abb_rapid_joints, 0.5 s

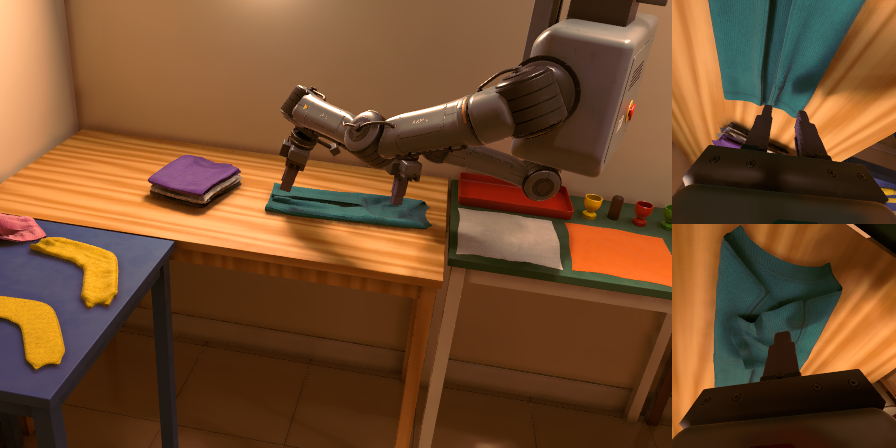R joints 4 6 -30 111 31 -109 -54, 411 -104 855, 6 8 -99, -82 57 0, 0. L joints 59 -1 -45 42 -63 -61 126, 667 43 882, 30 5 -95, -48 87 -11, 34. Torso joints 453. Base. Camera -220 1376 1628, 42 -77 -47, -86 -51 7
T_ROB_R: MoveAbsJ [4.2,5.5,-29.8,110.6,30.8,-108.6,-54.3], vmax, fine, tool0;
T_ROB_R: g_MoveTo 0.0;
T_ROB_L: MoveAbsJ [59.0,-0.8,-44.9,41.7,-62.8,-61.3,125.5], vmax, fine, tool0;
T_ROB_L: g_MoveTo 33.7;
Set_torso [452.6];
Set_base [0.0,0.0,0.0];

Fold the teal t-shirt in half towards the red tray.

T_ROB_R: MoveAbsJ [2.8,7.6,-32.3,113.2,32.1,-108.6,-48.8], vmax, fine, tool0;
T_ROB_R: g_MoveTo 0.4;
T_ROB_L: MoveAbsJ [58.8,-1.4,-45.7,42.6,-63.2,-60.5,123.7], vmax, fine, tool0;
Set_base [9.5,-29.3,3.6];
